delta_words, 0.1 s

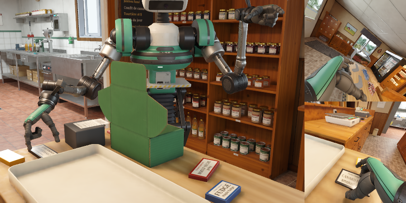R -368 360 955, 35 87 -35, -72 1 -70, 56, tips 15 -1 124, 15 95 125, 6 44 74, -10 40 66, -22 39 60. L 396 -59 1099, -43 23 -87, -88 12 46, 72, tips 15 12 123, 16 -105 124, 6 -44 74, -10 -40 66, -21 -39 60. Base. Camera 403, 0 22 97, 100 0 0

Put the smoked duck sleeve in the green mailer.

R left 1 down 1 close 5t500506500i500494500m500501500r500500499l500500500 L right 0 close 1t500500500i500500500m500500500r500500501l500500500 B500500500
